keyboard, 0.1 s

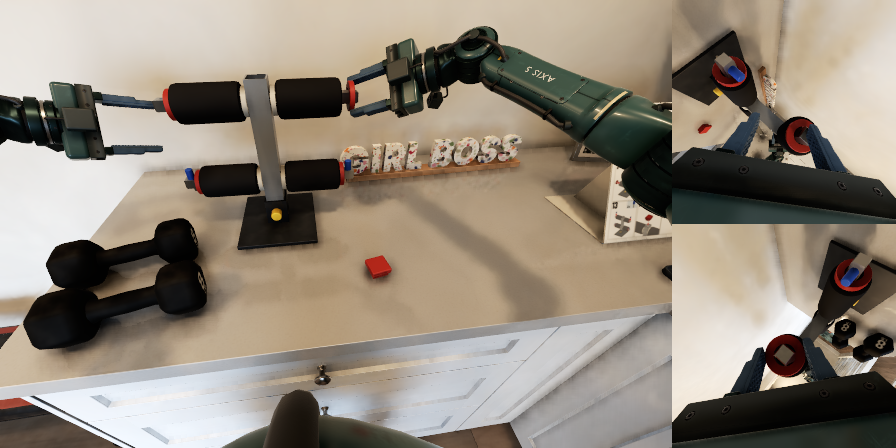R 39 153 569, -87 37 33, 9 77 -63, 52. L -340 188 499, 75 28 60, -7 -87 49, 66. Base. Head -7 40. Camera 443, 0 64 77, 100 0 0

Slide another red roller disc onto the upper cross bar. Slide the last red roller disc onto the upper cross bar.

R> a6 s1 j1 x10
